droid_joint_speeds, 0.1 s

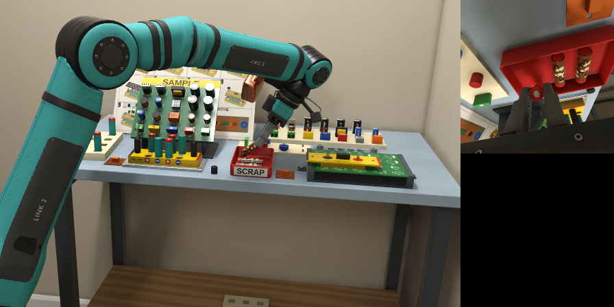R joints 47 22 80 21 100 -136, 621 -479 909, 1 50 -87, -100 2 0, 18. Camera -696 -525 1312, 94 9 -32, 10 -99 3

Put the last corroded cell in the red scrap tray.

[0.00, 0.02, 0.00, 0.00, -0.02, -0.01, 0.85]
